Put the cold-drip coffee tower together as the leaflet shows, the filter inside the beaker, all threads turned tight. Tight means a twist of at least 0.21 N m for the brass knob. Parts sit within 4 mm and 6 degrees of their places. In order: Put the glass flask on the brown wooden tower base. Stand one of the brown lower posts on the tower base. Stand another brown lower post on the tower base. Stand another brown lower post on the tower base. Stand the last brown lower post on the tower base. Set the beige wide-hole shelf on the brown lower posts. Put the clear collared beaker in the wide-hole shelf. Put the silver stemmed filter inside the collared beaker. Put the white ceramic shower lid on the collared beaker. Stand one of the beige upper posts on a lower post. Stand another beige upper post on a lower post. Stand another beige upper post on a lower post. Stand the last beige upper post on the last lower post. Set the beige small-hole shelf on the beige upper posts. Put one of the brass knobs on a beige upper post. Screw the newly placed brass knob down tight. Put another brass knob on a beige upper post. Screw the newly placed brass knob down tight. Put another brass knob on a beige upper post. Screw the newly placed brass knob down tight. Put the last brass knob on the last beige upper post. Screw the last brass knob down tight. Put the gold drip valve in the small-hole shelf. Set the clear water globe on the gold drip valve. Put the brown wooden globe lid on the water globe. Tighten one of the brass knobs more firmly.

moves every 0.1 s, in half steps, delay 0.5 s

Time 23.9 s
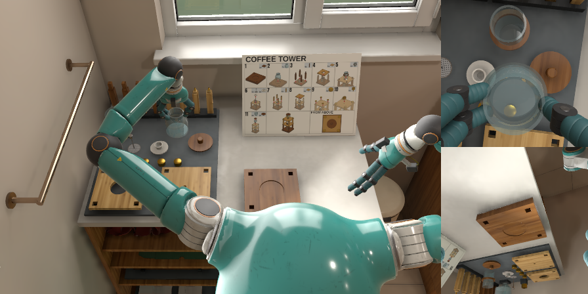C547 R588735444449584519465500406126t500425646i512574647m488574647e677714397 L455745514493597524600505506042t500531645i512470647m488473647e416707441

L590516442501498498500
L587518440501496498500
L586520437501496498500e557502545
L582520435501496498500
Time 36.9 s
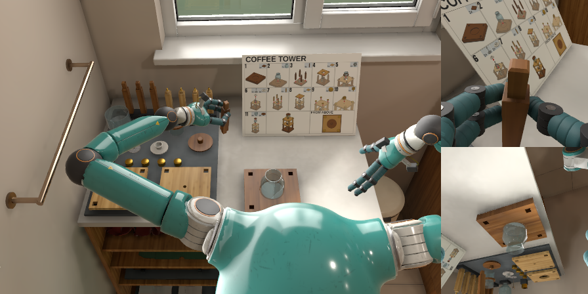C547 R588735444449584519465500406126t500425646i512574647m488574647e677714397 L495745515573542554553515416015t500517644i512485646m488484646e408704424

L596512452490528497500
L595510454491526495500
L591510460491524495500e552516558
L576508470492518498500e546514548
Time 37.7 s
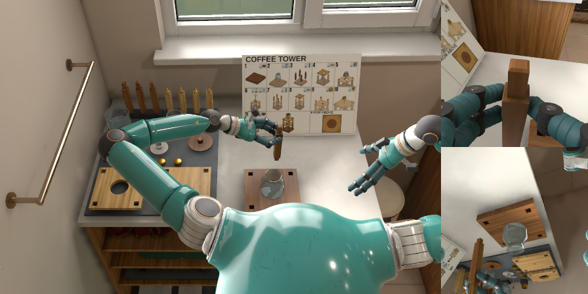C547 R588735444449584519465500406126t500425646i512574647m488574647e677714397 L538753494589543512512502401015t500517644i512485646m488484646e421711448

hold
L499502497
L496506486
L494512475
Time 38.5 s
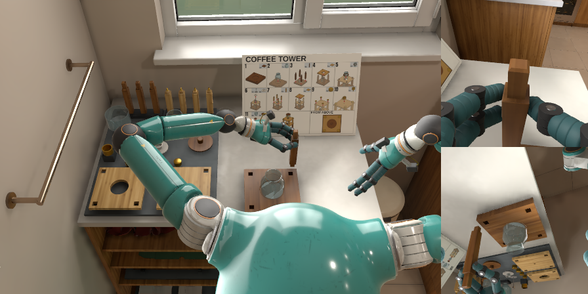C547 R588735444449584519465500406126t500425646i512574647m488574647e677715397 L547754489591542503504498400015t500517644i512485646m488484646e429714456

L500510500
hold
L500500500
hold
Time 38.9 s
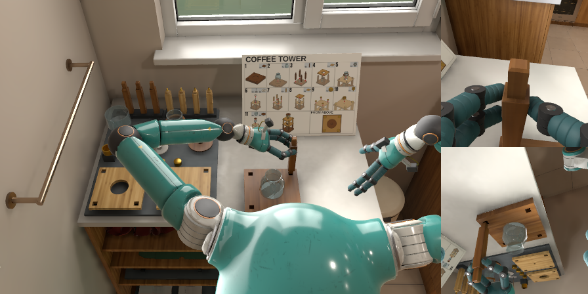C547 R588735444449584519465500406126t500425646i512574647m488574647e677715397 L546757484591542504505499400015t500517644i512485646m488484646e426714454

Lt500471484i500525487
L500506500500498500500
L500514500500496500500
L500516500500496500500
L500514500500496500500
L500510500502496501500
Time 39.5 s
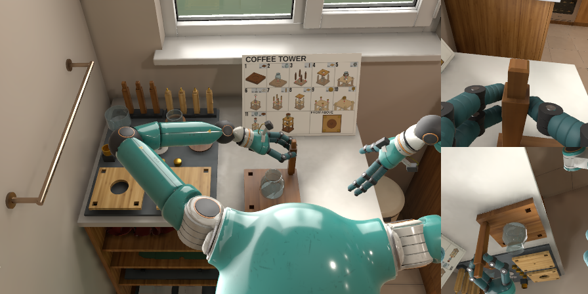C547 R588735444449584519465500406126t500425646i512574647m488574647e677715397 L546759484591542504505498400015t500517644i512485646m488484646e426715454

hold
hold
hold
L497502501t500484494i500513495m500513495
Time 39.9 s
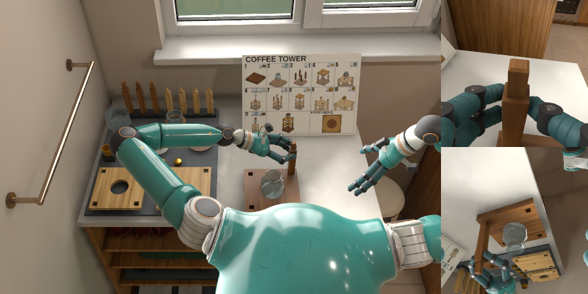C547 R588735444449584519465500406126t500425646i512574647m488574647e677715397 L546761484590542506507498400015t500517644i512485646m488484646e427716454

L497500501t500500501i500501500m500501500
L500500500t500502500i500499500m500499500
Lt500502500i500498500m500498500
Lt500503499i500497499m500497499
Lt500506500i500492500m500493500
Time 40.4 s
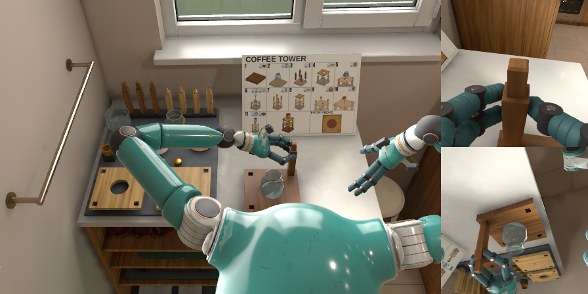C547 R588735444449584519465500406126t500425646i512574647m488574647e677715397 L546761484590542508509499400015t500517644i512485646m488485646e427715454

Lt500507500m500493500
Lt500503500
L497498501t500501500
L482492499t500500501
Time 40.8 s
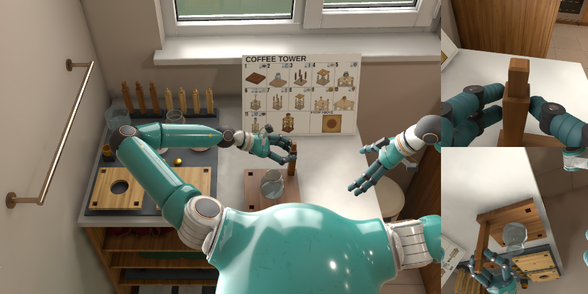C547 R588735444449584519465500406126t500425646i512574647m488574647e677715397 L546761484590543508509499400020t500520645i512483647m488483647e427714454

L463484497
L447478499499494502500e462482459
L439476506498486503500e456470449
L426478519498478503500e457468440
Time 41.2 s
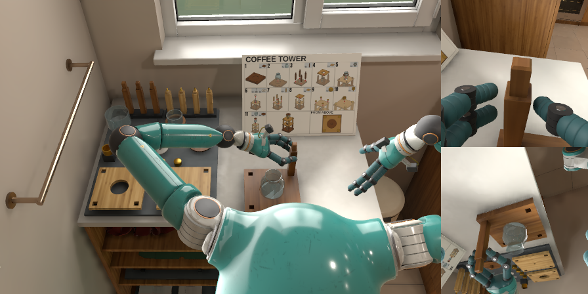C547 R588735444449584519465500406126t500425646i512574647m488574647e677715397 L546761484590543508509499400033t500526645i512476647m488476646e427714454

L413486533498474503500t500499500e456466432
L409490544498472503500m500501500e463474437
L411492549497472505500
L410496554497472505500
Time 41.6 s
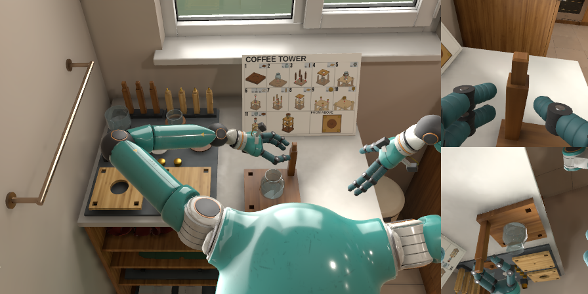C547 R588735444449584519465500406126t500425646i512574647m488574647e677715397 L539758484590543509511499401034t500526646i512476647m488475646e421713448

L412502555497472505500
L411500557498472503500
L413500558498472503500
L414502556498472503500
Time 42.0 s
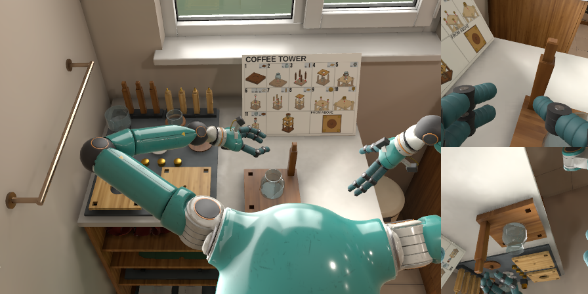C547 R588735444449584519465500406126t500425646i512574647m488574647e677715397 L521755490585546525529498404033t500526646i512476647m488475646e412706435

L412504555498472503500
L411504552498472503500
L410502551498472503500
L409502548498472503500
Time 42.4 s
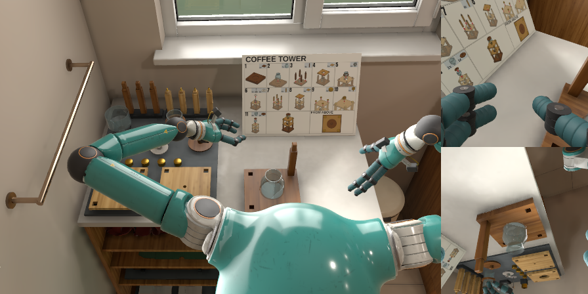C547 R588735444449584519465500406126t500425646i512574647m488574647e677715397 L501754502577549541549497413033t500526646i512475647m488476646e408704425

L407500547498470503500
L408500546500472504500
L405498546500472504500
L405498544498472503500
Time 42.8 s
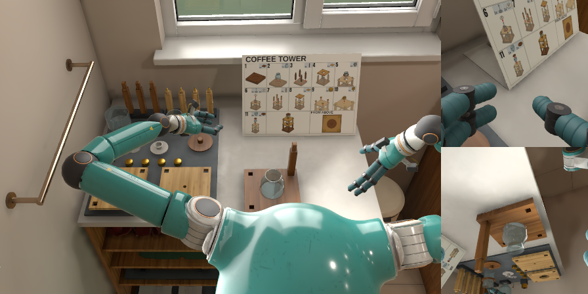C547 R588735444449584519465500406126t500425646i512574647m488574647e677715397 L481755514566552555566497425033t500526646i512475647m488476646e406703420

L406498542498472503500
L406498542498474503500
L406498542499474502500
L405498544499474502500
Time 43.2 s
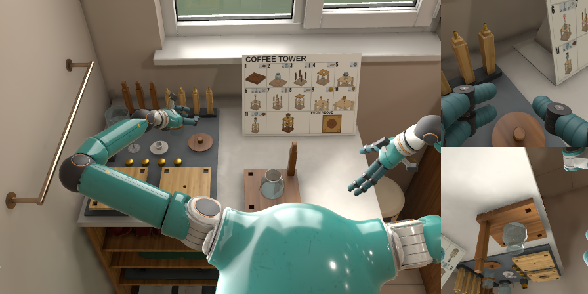C547 R588735444449584519465500406126t500425646i512574647m488574647e677715397 L461755524551554567580498440033t500526646i512475647m488476646e406702418

L406496545499474502500e507504523
L406496545497474501500e511502529
L408496546499472502500
L410502547498472503500
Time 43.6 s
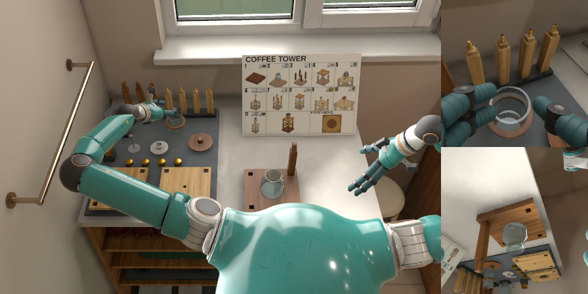C547 R588735444449584519465500406126t500425646i512574647m488574647e677715397 L439754533536556575591499458033t500526646i512475647m488476646e406703418

L418502545497472501500i500501500
L440502534497476501500
L465502524499482502500
L484500511
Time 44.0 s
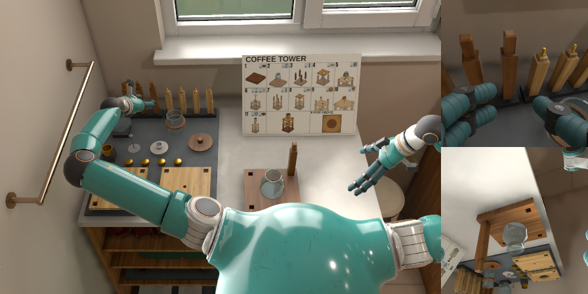C547 R588735444449584519465500406126t500425646i512574647m488574647e677715397 L418754543521557579597499476033t500526646i512475647m488476646e407704423

L495500504
hold
hold
L499510513
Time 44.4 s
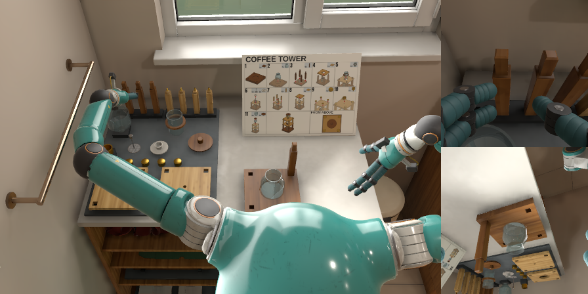C547 R588735444449584519465500406126t500425646i512574647m488574647e677715397 L401754551504559581600499495032t500526646i512476647m488476646e410707432

L498520527
L501526533500502500500
L500524535
L499520530500502500500
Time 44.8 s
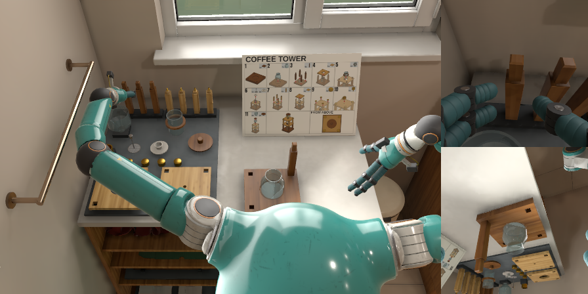C547 R588735444449584519465500406126t500425646i512574647m488574647e677715397 L399754553501559581600500499032t500526646i512476647m488476646e411707433

L500516523
L499510513
hold
L500500500
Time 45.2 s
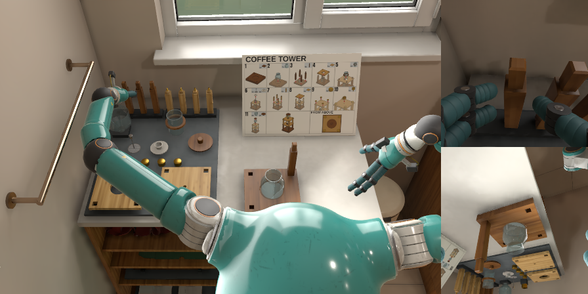C547 R588735444449584519465500406126t500425646i512574647m488574647e677715397 L398758558502559581600500498032t500526646i512476647m488476646e414710438

Lt500495500i500504500m500504500
Li500505500
Lt500494500i500505500m500504500
Lt500494500i500505500m500504500
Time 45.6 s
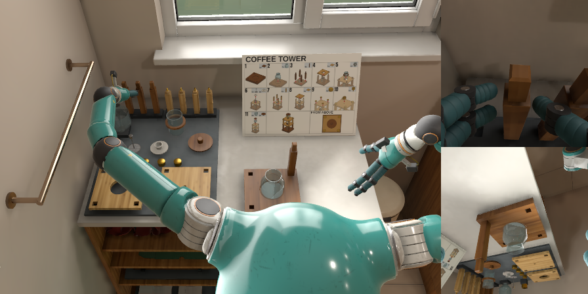C547 R588735444449584519465500406126t500425646i512574647m488574647e677715397 L398761563502559581600500497032t500526646i512476647m488476646e417715445

Lt500495500i500505500m500504500
Lt500497500i500505500m500504500
Li500501499m500500501
Lt500486494i500510496m500508497
Lt500474487i500519492m500518492
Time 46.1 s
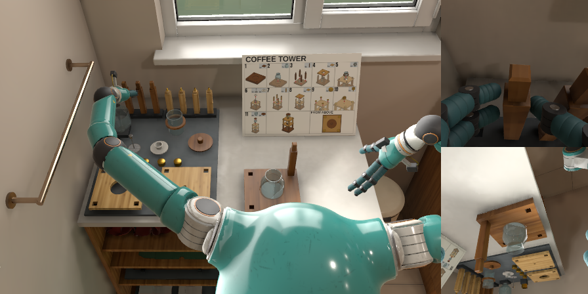C547 R588735444449584519465500406126t500425646i512574647m488574647e677715397 L398761563502559581600500497024t500521646i512480647m488479646e417715445

Lt500467481i500526488m500526488
Li500526488
Li500526488
hold
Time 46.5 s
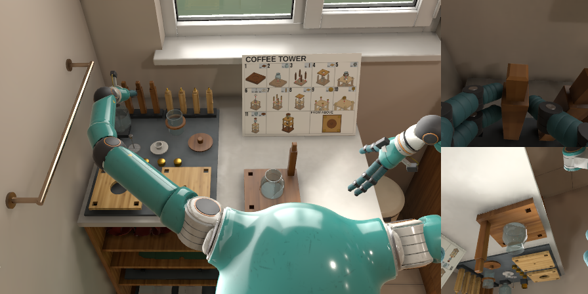C547 R588735444449584519465500406126t500425646i512574647m488574647e677715397 L398761563502559581600500497019t500518646i512482647m488481647e417715444

hold
L500480500
L500458500
L501448498
L504448493501500503500
L512452479500500504500e487460471
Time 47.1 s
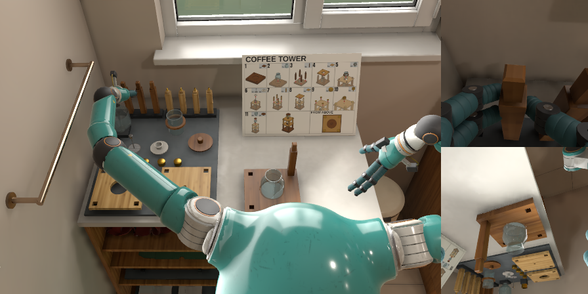C547 R588735444449584519465500406126t500425646i512574647m488574647e677715397 L398761563502559581600500497015t500515645i512483646m488483646e417715444

L524458463501504505500e476454454
L540466444500514507500
L554472432500522507500
L564480426500528504500
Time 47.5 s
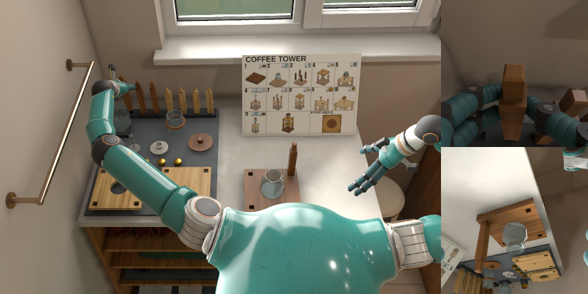C547 R588735444449584519465500406126t500425646i512574647m488574647e677715397 L399753562502559581600500497015t500515645i512483646m488483646e417712444

L574486425498532503500
L579492428498534503500
L583498433498536503500
L588502438496538502500
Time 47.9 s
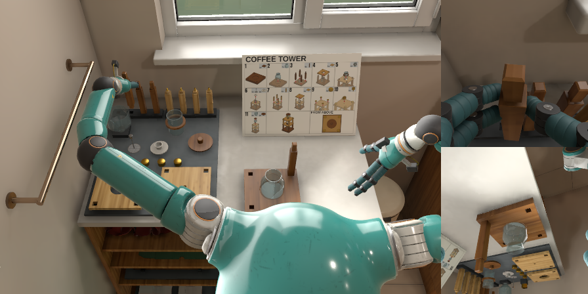C547 R588735444449584519465500406126t500425646i512574647m488574647e677715397 L405744553504559581599505491015t500515645i512483646m488483646e413704434

L589506443497538501500
L591510447497538501500
L594512451497538501500t500470483m500525488
L596514452496538500500
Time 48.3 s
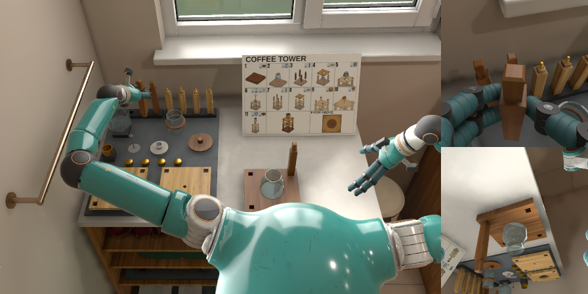C547 R588735444449584519465500406126t500425646i512574647m488574647e677715397 L422741538521559578595508469015t500515645i512483646m488483646e407701419

L595516454496536500500
L595516456497536498500
L595516456498538499500
L594516455498538496500
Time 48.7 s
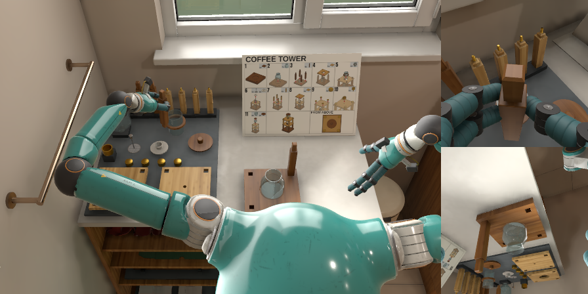C547 R588735444449584519465500406126t500425646i512574647m488574647e677715397 L442743526540561568582509444015t500515645i512483646m488483646e405700413

L593516453498538496500
L591516452498538496500
L588516452498538496500
L588514452498538496500e516500540
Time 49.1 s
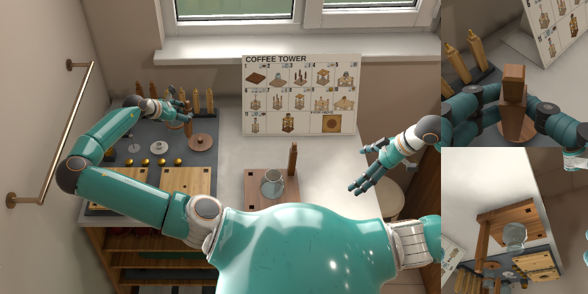C547 R588735444449584519465500406126t500425646i512574647m488574647e677715397 L464746516557562553564507424015t500515645i512483646m488483646e405700414

L588512452499536495500e522498545
L586510453499536495500
L579514456499534495500
L563510468499526495500
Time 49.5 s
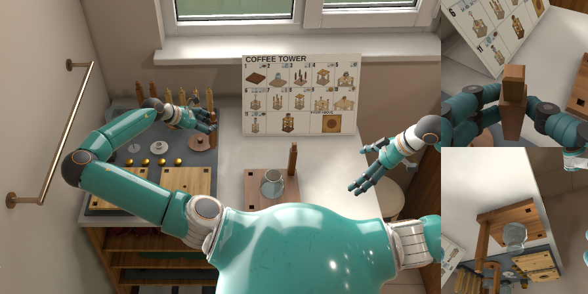C547 R588735444449584519465500406126t500425646i512574647m488574647e677715397 L484750505571562534540504409015t500515645i512483646m488483646e407701420

L545508478499518497500
L522504490501510498500
hold
hold
